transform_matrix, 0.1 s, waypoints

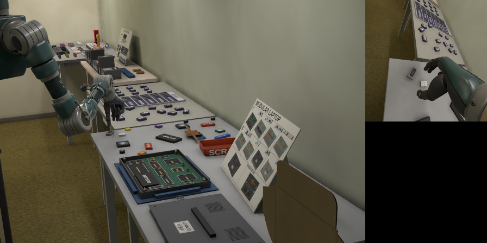R 523 -10 77, -1 0 -100, 88 48 0, 62, tips 15 8 124, 23 85 125, 6 85 125, -10 40 66, -22 39 59. Base. Camera -902 -1751 704, 71 65 -28, 67 -74 -4
matrix: -0.476 0.880 -0.006 0.523 0.880 0.476 0.005 -0.010 0.007 -0.003 -1.000 0.077; gripper: 0.062; thumb: 0.015 0.008 0.124; index: 0.023 0.085 0.125; middle: 0.006 0.085 0.125; ring: -0.010 0.040 0.066; little: -0.022 0.039 0.059
base: 0.000 0.000 0.000

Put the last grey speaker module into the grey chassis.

matrix: -0.476 0.880 -0.005 0.525 0.880 0.476 0.008 0.032 0.010 -0.001 -1.000 0.057; thumb: 0.015 0.009 0.124; index: 0.023 0.084 0.125; ring: -0.010 0.041 0.066; little: -0.021 0.039 0.059
base: 0.000 0.001 0.000
